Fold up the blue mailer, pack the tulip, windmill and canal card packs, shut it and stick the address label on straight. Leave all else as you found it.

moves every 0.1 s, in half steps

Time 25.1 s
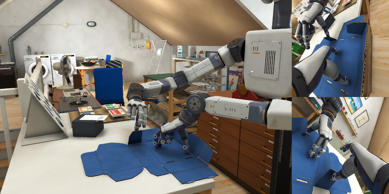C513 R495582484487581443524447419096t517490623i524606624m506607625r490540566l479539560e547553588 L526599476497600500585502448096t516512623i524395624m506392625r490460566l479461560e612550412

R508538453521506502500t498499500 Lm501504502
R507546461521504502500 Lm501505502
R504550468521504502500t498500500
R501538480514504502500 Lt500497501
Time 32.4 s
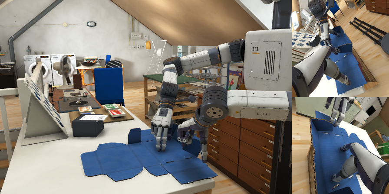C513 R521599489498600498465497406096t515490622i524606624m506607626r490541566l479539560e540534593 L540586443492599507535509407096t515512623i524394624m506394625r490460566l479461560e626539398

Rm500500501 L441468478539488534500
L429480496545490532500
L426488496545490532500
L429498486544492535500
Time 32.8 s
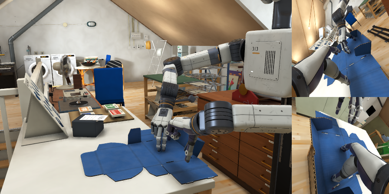C513 R521599489498600497465497406096t515490622i524606624m506607626r490540566l479539560e540534593 L528581443471591530535540415096t515512623i524394624m506394625r490460566l479461560e627547400

L437506476544494535500
Rm501500500 L441516468542496536500
L441524465541498537500
L451534476535498532500
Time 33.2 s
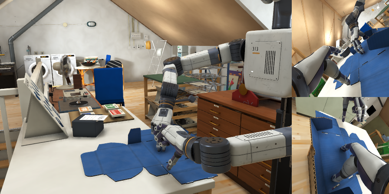C513 R521599489498600498465498406096t515490622i524606624m506607625r490540566l479539560e540534592 L514583437448565555521573435096t515512623i524394624m506394625r490460566l479461560e620558411

Rt500502501 L467542491521498519500
R501522502 L483538500
Rm501499501 L493522500501500502500
L496508498
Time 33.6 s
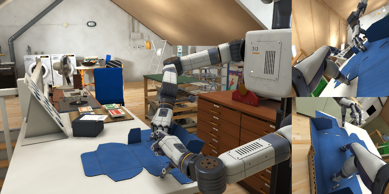C513 R521599489499600498465498406096t515490623i524606624m506606625r490541566l479539560e540534592 L512588437443558559517578440096t515512623i524394624m506394625r490460566l479461560e612560419

hold
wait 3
Rm501500502 L497504500
hold
hold
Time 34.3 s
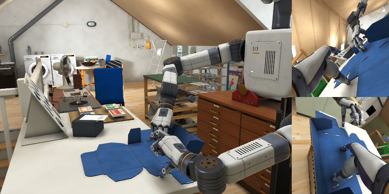C513 R521599489498600498465497406096t515490623i524606624m506606625r490540566l479539560e540534592 L511588437444558559517578440096t515512623i524394624m506394625r490460566l479461560e612560419

hold
R501522502505500497500t500502500
R504520502502500506500
R505518504497500517500 L497504500
R508518504493500525500 L494504512
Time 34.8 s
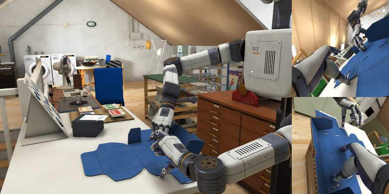C513 R521599489493600497465495406096t514489622i524606624m507606626r490540566l479539560e541534593 L511588437444558559517578440096t515512623i524394624m506394625r490460566l479461560e612560419

R506518505491500526500 L490504524e504504502
R503518505493500517500m500500499 L487504534e502506503
R498520504496500505500t503503501 L486504532t501501500e502506506
R495524503500500490500t503503501 L489506522t502499500
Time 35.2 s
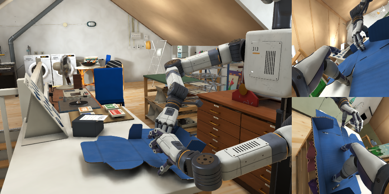C513 R522598489481598494466488407096t513489622i524606624m506607625r490540566l479539560e542538596 L510588442444558559517578440096t513514622i524394624m506394625r490460566l479461560e613561419

R492524503505500479500t504503501 L493504515
R490526502508500473500 L491496516495506496500t505496502
R491526501508500473500t505503501 L489482522487510492500
R495522503505500482500t505503501e495488489 L481468533483506490500t505496502
